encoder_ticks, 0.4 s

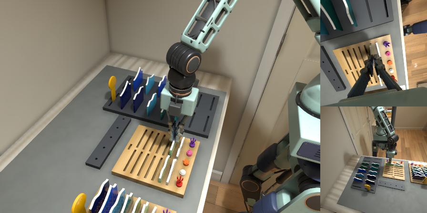R joints 14 41 44 117 -44 40 -31, 429 161 88, 0 0 -100, -100 -1 0, 5. Torso joints 429. Base. Camera 308 710 688, 23 -72 -65, -94 -34 4
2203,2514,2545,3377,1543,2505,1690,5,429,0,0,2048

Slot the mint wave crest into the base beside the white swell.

2187,2531,2523,3377,1524,2486,1704,0,429,0,0,2048
